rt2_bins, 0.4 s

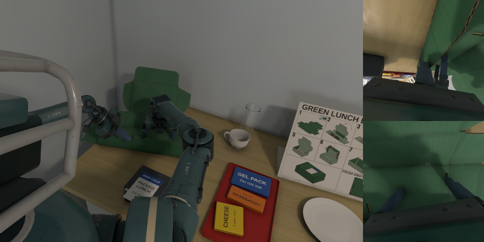R 668 -200 17, 25 1 -97, 5 -100 0, 109. L 583 -79 67, 6 -68 -73, 98 -11 18, 0. Base. Camera -162 -225 719, 80 -6 -59, -1 -100 9

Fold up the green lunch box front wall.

0 104 146 147 128 132 115 0 109 150 141 122 137 127 139 128 128 128
